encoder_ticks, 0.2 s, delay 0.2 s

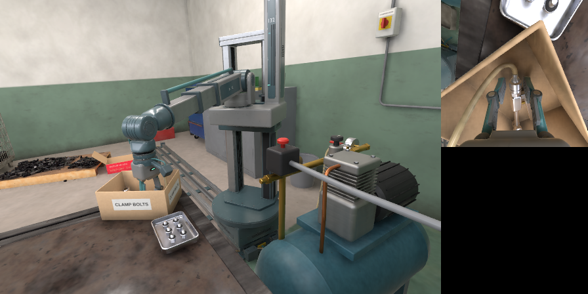R joints -3 82 106 142 0 -82 99, 750 40 25, 0 0 -100, 99 -11 0, 34. Torso joints 499. Base. Camera 1162 543 366, -82 -49 -29, -50 86 -7
2011,2983,106,142,2047,1112,3180,34,499,0,0,2048

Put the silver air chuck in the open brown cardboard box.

2011,3006,105,140,2048,1089,3180,34,499,0,0,2048
